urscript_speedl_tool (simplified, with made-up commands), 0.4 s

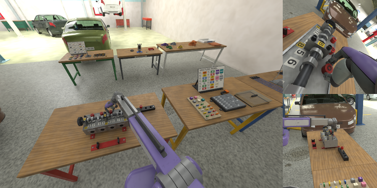R -312 767 594, 2 100 -1, -100 2 -6, 23, tips 14 26 121, 24 64 123, 9 65 123, -8 28 64, -17 31 56. Base. Camera 905, 0 67 75, 100 0 0

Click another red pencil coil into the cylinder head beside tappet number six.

speedl(in_tool([0.000, -0.001, -0.011, 0.00, 0.00, 0.00]), a=5)
rq_move(186)
set_thumb([-0.012, -0.090, 0.039])
set_index([0.009, 0.051, 0.015])
set_middle([0.009, 0.051, 0.021])
set_ring([0.000, 0.000, 0.000])
set_little([0.000, 0.000, -0.002])
set_base([0.000, 0.000, 0.000])
